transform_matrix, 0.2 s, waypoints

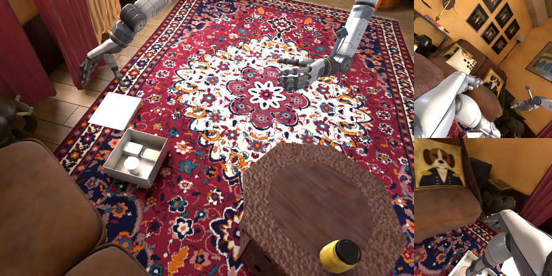R 332 -473 540, 42 7 -91, 29 -95 7, 96, tips 15 -12 123, 21 106 124, 4 106 125, -13 107 122, -28 104 102. L 161 68 605, 10 -99 -9, -97 -8 -23, 96, tips 15 12 123, 21 -106 124, 4 -106 125, -13 -107 122, -28 -104 102. Camera 843 16 1072, -59 -15 -79, -29 96 3
right matrix: 0.860 0.295 0.417 0.332 0.295 -0.953 0.066 -0.473 0.417 0.066 -0.906 0.540; gripper: 0.096; thumb: 0.015 -0.012 0.123; index: 0.021 0.106 0.124; middle: 0.004 0.106 0.125; ring: -0.013 0.107 0.122; little: -0.028 0.104 0.102
left matrix: -0.224 -0.969 0.103 0.161 -0.111 -0.080 -0.991 0.068 0.968 -0.233 -0.090 0.605; gripper: 0.096; thumb: 0.015 0.012 0.123; index: 0.021 -0.106 0.124; middle: 0.004 -0.106 0.125; ring: -0.013 -0.107 0.122; little: -0.028 -0.104 0.102

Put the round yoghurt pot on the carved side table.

right matrix: 0.860 0.295 0.418 0.332 0.295 -0.953 0.066 -0.473 0.418 0.066 -0.906 0.515
left matrix: -0.224 -0.969 0.103 0.161 -0.111 -0.080 -0.991 0.068 0.968 -0.233 -0.090 0.581
